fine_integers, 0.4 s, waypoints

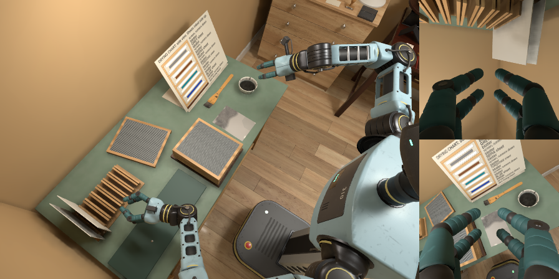R 503 -301 1172, 67 -4 -74, -38 -88 -29, 24, tips 18 -20 131, 19 20 131, -19 19 131, -19 -20 132. L 646 360 991, 91 37 -17, -38 92 0, 16, tips 18 16 131, 19 -16 131, -19 -16 131, -19 16 131. Base. Camera 339 361 1853, 22 -39 -89, -83 -56 4
50318,-30119,117198,-27197,7084,-10631,2382,1823,-1979,13120,1857,2022,13107,-1857,1937,13075,-1857,-2040,13160,64589,36026,99113,-3435,17189,2813,1580,1843,1604,13105,1857,-1596,13102,-1857,-1588,13117,-1857,1563,13088,0,0,0

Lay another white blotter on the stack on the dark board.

50323,-30040,117213,-27203,7083,-10622,2413,1823,-1953,13118,1857,2045,13115,-1857,1968,13084,-1857,-2031,13165,63153,45399,94102,-3420,17220,2814,1581,1843,1547,13135,1857,-1539,13137,-1857,-1580,13121,-1857,1595,13110,-21,5,-1
